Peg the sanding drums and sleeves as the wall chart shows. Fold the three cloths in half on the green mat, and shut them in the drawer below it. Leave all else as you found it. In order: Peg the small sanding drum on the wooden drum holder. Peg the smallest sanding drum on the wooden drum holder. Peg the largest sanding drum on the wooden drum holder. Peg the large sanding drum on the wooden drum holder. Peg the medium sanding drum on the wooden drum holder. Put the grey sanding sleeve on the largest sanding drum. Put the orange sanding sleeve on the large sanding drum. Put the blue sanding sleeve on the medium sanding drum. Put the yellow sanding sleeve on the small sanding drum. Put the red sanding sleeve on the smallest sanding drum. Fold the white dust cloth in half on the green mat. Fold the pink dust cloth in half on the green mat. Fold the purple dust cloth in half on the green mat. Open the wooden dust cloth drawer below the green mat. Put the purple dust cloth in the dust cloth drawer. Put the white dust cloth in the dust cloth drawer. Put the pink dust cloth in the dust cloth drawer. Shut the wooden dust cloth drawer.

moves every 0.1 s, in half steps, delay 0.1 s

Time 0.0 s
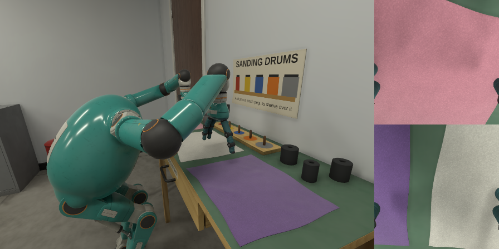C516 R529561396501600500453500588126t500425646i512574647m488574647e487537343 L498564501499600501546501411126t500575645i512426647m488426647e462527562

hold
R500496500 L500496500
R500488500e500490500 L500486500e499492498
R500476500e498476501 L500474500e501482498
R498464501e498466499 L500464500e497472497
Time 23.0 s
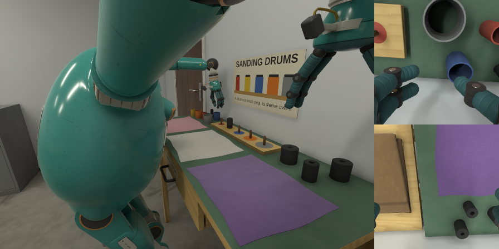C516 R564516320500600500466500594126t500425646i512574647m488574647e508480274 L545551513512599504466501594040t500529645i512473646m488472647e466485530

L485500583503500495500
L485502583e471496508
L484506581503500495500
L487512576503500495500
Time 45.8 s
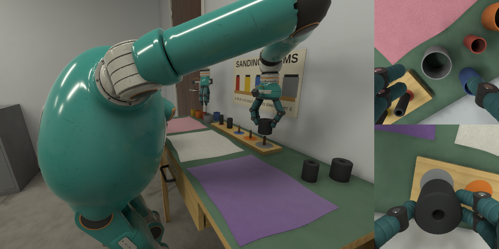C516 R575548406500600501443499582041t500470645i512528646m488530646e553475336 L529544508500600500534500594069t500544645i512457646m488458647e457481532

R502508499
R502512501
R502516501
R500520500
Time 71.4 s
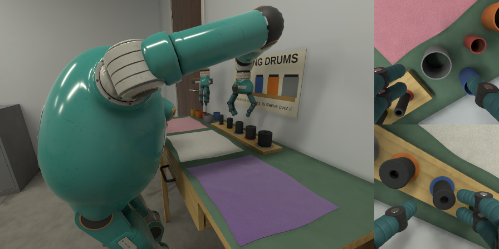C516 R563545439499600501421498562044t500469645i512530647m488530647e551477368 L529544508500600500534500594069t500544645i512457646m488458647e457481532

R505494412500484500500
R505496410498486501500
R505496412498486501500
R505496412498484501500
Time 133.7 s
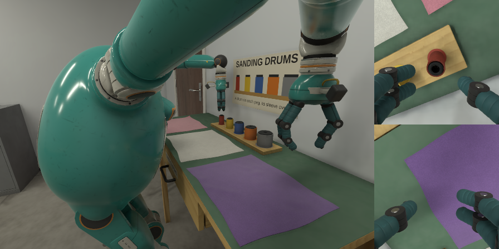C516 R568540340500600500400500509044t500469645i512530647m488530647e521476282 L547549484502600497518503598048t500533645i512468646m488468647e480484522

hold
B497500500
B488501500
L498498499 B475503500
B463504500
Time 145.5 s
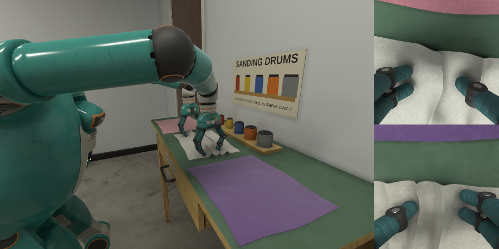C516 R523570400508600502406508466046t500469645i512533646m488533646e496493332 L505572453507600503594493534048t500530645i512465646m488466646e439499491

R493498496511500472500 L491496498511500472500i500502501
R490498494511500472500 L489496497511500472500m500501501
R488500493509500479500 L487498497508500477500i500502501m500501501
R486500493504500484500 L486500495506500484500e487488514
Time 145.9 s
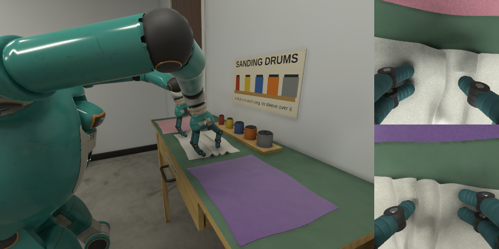C516 R522569400527596510410529468048t500467646i512532646m488532647e495488326 L503571452527596510590472533049t500534646i512467647m488468646e435496496

R482502494502500491500 L482502494504500491500
R480502493m500503500 L480502493
R479502491i500504501m500505501 L477502492i500497500m500497500
R479502491 L477502492i500496500m500496500
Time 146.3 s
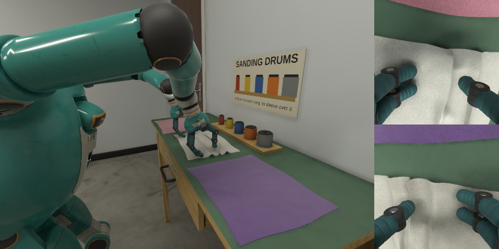C516 R518568399532594511412534469047t500467646i512530646m488531646e495487323 L500570451532594512588465532047t500534646i512470647m488470647e433495498

R477502492i500505501 L477502492m500495500
R477502492m500505500e498492494 L477502492i500496501
R480502493i500505500m500506500e498492499 L479502491i500496501m500495501
R481504493i500506500 L480502493i500495501
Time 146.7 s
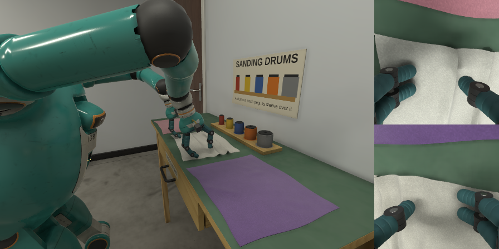C516 R514568397532594511412534468048t500467646i512531647m488532647e495486321 L495570449532594512588466532048t500534646i512469646m488469646e432495499

R483504492 L482502494m500495501
R486504493 L486504495i500495500
R489504497 L488504495
R491502498i500505501 L491504496m500495500
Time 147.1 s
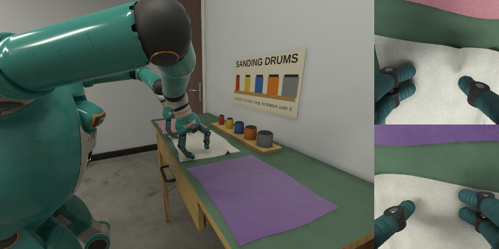C516 R511568396532594511412534468049t500467646i512532646m488533646e494486320 L492570448532594512588466532048t500534646i512469646m488468646e431494500

R493502498 Li500494501
Ri500506501 Lm500494501
Rm500504501 Lm500493501
Li500493501
Rt500501500i500501501m500500501 Lt500499500i500497501m500497501
R500500500t500504499i500498500m500499500 L500500500t500495499i500502500m500502500
R500498500t500501499i500499500m500498500 L500496500t500499499i500499500m500499500
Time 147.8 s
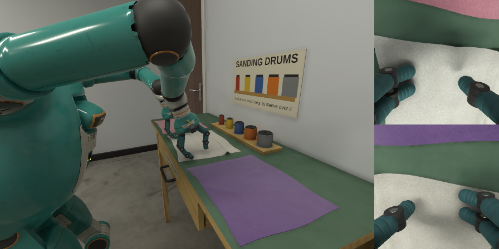C516 R510568396532594511411534468049t500467646i512532646m488533646e494486320 L491570448532594512588466532048t500534646i512468646m488468646e431494500

R502492501 L504488501i500500501m500500501
R505486503t500499500 L509482502498500501500t500501500i500499500
R512486505499500504500 L516486506497500505500i500501500m500501500
R519490507497500511500 L523490508495500512500
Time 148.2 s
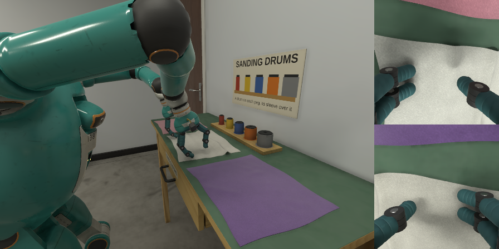C516 R510567396532594511411534468046t500468645i512531647m488531646e494485320 L492568448532594512588466532047t500532645i512468647m488468647e430493500

R524494512494500516500 L529496509494500518500
R526500514491500521500 L534502512493500520500
R526504514492500523500 L536504511491500521500
R526506514492500523500 L536504511491500521500
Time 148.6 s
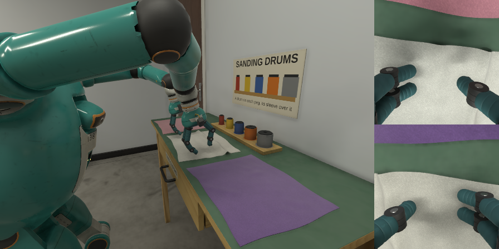C516 R515565398521597507408522467046t500468645i512531647m488531646e494485324 L497567450520598508592478533046t500532645i512469647m488469647e433493497

R528506513492500523500 L534504512493502520500
R526510512494500522500 L532508512493502520500
R519516509494500516500 L527514509494500516500
R510520506496500509500 L520518507495500512500
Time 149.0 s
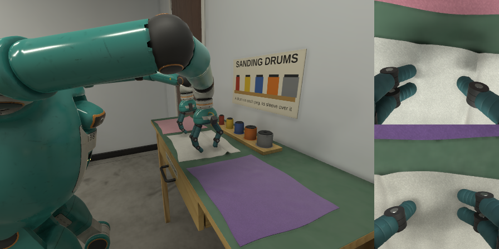C516 R520567400504600501406504466046t500468645i512531647m488531646e495490331 L505568452504600502594496534046t500532645i512469647m488469647e439496491

R505518503 L511518503
R502514501 L504518501
R500512500 L500514500
R500510500 L500510500500498500500
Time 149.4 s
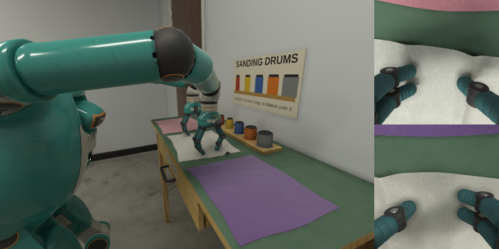C516 R522570401499600500406499466046t500468645i512531647m488531646e496493335 L507572453499600500594501533046t500532645i512469647m488469647e442500487

L500506500
hold
Ri500499500
Li500499500
Rt500503500i500496500m500496500 Lt500497500i500504500m500504500
Rt500504500i500495500m500495500 Lt500496500m500505500
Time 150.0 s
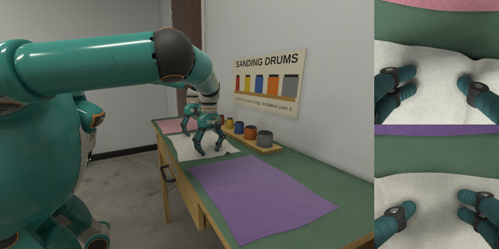C516 R522571401500600500406500466046t500468645i512531646m488531646e496493335 L507573453498600500594502534045t500532645i512469646m488470646e442500487

hold
Rt500505500i500495500m500495500 Lt500496500i500504500m500505500
Ri500495500m500495500 Lt500496500i500504500m500505500
Rt500502500i500495500m500495500 Lt500496500i500505500
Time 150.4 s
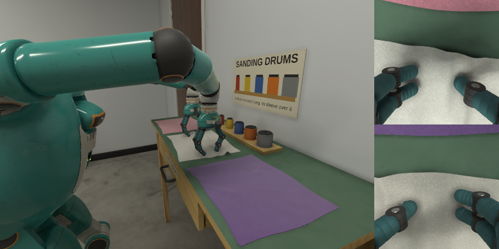C516 R522571401500600500406500466041t500469646i512527647m488529647e496493335 L507573453498600499594502534039t500528645i512471646m488471647e442500487

Rt500499500i500495500m500495500 Lt500496500m500505500
Ri500495500m500495500 Lt500496500i500505500m500506500
Ri500495500m500494500 Lt500496500i500505500
Ri500494500 Lt500496500i500505500m500501499
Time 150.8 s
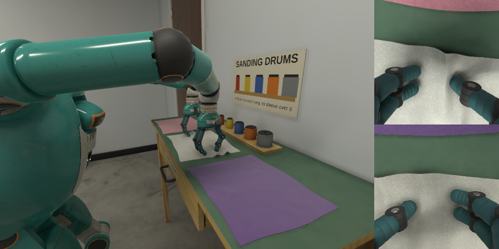C516 R522571401500600500406500466039t500468646i512523647m488527647e496493335 L507573453498600499594502534032t500523645i512475647m488472647e442500487

Ri500494500m500494500 Lt500496500i500505500
Ri500494500m500499500 Lt500496500i500505500
Ri500493499m500499499 Lt500496500i500501500
Rt500502500i500497499m500497499 Lt500496500
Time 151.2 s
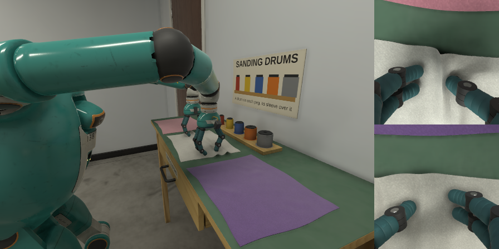C516 R521571401499600500406499466038t500468646i512521648m488525647e496493335 L507573453498600499594502534026t500518645i512477647m488473646e442500487

Rt500505499i500494498m500494499 Lt500496500
Rt500509498i500492497m500493498 Lt500496501
Rm500494498 Lt500496500i500501500
Rt500507499i500493499m500495499 Lt500495500i500501500
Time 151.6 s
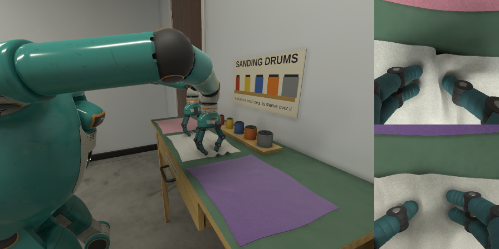C516 R522571401500600500406500466029t500472645i512517646m488519646e496493335 L507573453498600500594502534023t500514646i512476647m488473646e442500487

Rt500506499 Lt500494500
Ri500497500m500497500 Li500501500
Rt500505499i500497499m500497500 Lt500494500
Rt500505499i500497499m500497500 Lt500493499
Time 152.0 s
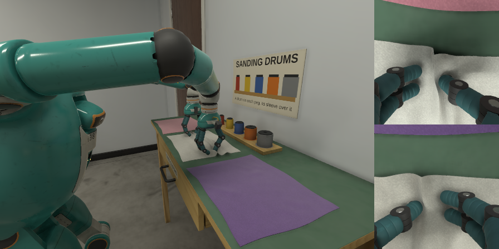C516 R522571402500600500406500466021t500476644i512512645m488516645e496493335 L508573453499600500594501534019t500511646i512475647m488473646e442500487

Ri500497500 Lt500495498i500504499m500502500
Rt500505500m500498500 Lt500492496i500507498m500505499
Ri500498500 Lt500492496i500508498m500507499
Rt500504500i500497500m500497500
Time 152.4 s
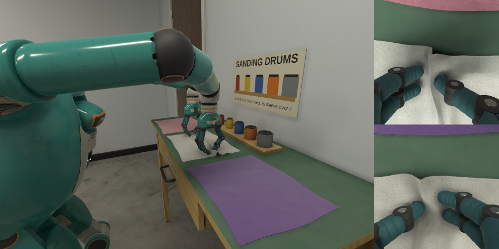C516 R522571401500600500406500466015t500479644i512509645m488513645e496493335 L507573453499600500594501534010t500504644i512478646m488476646e442500487

Rt500505499
Ri500497500m500497500 Li500505500m500502500
Rt500505499i500497499m500497499 Lt500499500
Ri500497499 Li500505499m500501500
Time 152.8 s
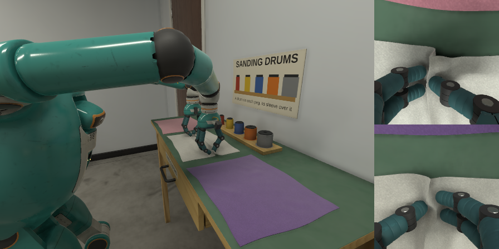C516 R522571401500600500406500466010t500481644i512507645m488511645e496493335 L507573453498600500594502534002t500500642i512481646m488480645e442500487

R499504498t500504499i500497499m500497499 Lt500498500m500502500
Rm500498500 Li500505499
hold
Lt500498499
Rt500503499i500498500m500498500 Li500504499m500502499
hold
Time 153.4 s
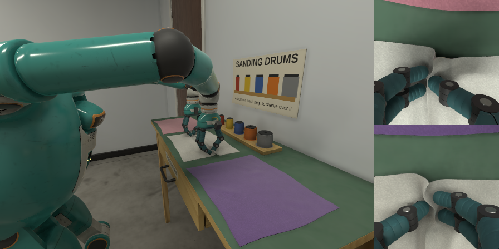C516 R522571401500600500406500466005t500483644i512504644m488508645e496493335 L507573453498600500594502534000t500499643i512483646m488481645e442500487

hold
Rt500504500 Lm500502500
Rt500503500i500499500
Rt500503500i500499500m500498500
Rt500503499i500498500 Li500504499
Rt500503499m500498499
Rt500504499i500498500m500497499
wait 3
Ri500498499
Rt500509497i500494497m500494498 Lt500493497i500508498m500506498
Rt500515494i500490495m500489496 Lt500487493i500513496m500511496
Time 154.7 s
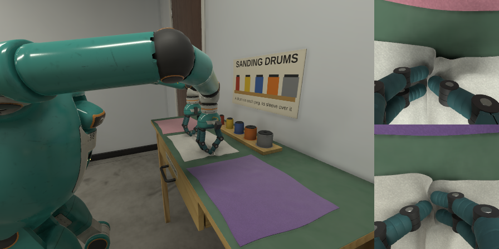C516 R522571401500600500406500466001t500486644i512501645m488506645e496493335 L507573453499600499594502534000t500499643i512483646m488481646e442500487

R500502500t500515493i500489494m500489495 L501502502m500511496
R500498500 L500498500t500487492i500513495m500511496
R500494500t500515493m500490495 L498494501i500512496
R500490500i500488495 L498490501
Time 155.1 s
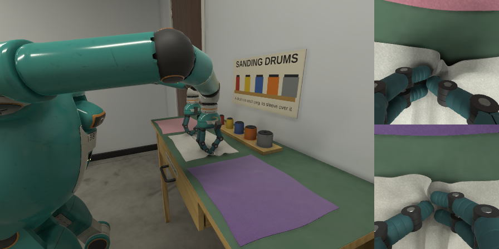C516 R522571401499600500406499466000t500488643i512502645m488504645e496493335 L507573453499600500594501534000t500497642i512485645m488483645e442500487

R500486500 L500486500
R500482500 L500482500t500488493m500509497
R502478499t500514494i500487494 L500478500i500512495
R504474501 L502476501
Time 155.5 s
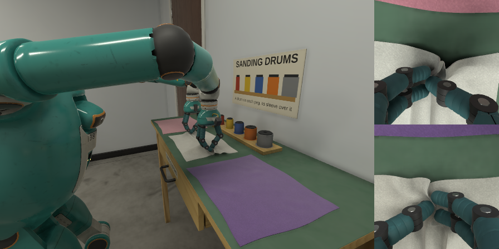C516 R522568401500600500406500466000t500489643i512502646m488504645e496492334 L507569453499600500594501534000t500496642i512485646m488485645e442499487

R507472502 L504474501t500488493
R509472504i500487493m500489495 L509472502
R514470505 L512470505i500513495
R516472506 L514472505m500509497
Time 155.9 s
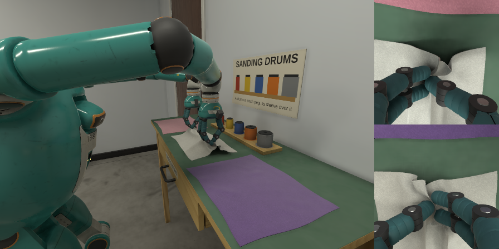C516 R523561402500600500406500466000t500489643i512502646m488504645e495489335 L509563454499600500594501534000t500496642i512485646m488485645e442496487

R516474506 L516474506
R518474506 L516474506
R520474507 L516474506
R520474507 L518474506
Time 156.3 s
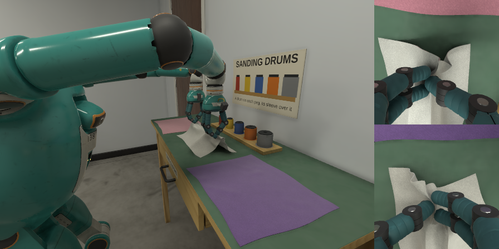C516 R527555403499600500406499466000t500489643i512502646m488504645e495487337 L512557455499600500594501534000t500496642i512485646m488485645e443493484

R519474507 L519474507
R519474507 L519474507501500498500
R519476507 L516474506
R520474507 L516474506
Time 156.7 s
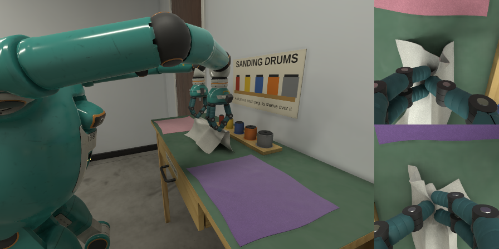C516 R532549405499600500406499466000t500489643i512502646m488504645e494486340 L516551456500600500594500534000t500496642i512485646m488485645e445491481

R519474507 L516474506
R519476507499500498500 L516476506
R516480506 L514480505
R514482505 L512482505
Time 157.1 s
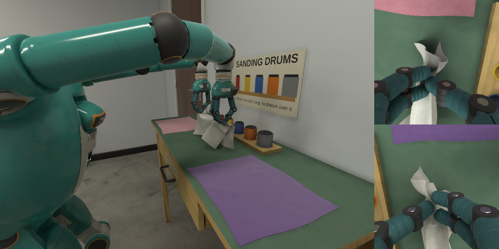C516 R536544406500600500406500466000t500489643i512502646m488504645e493484345 L520546458500600500594500534000t500496642i512485646m488485645e447489477

R511484503 L511484503
R509488504 L509488502
R507492502 L507492502
R505494503 L505492503
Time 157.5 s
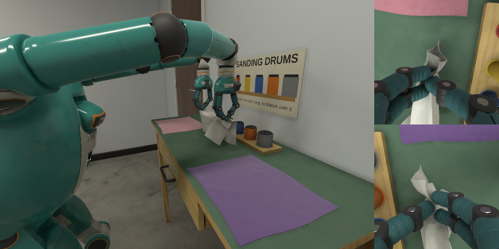C516 R538541407500600500406500466000t500489643i512502646m488504645e492483348 L522543458500600500594500534000t500496642i512485646m488485645e448488474

R502494501 L502494501
R502498499
hold
hold
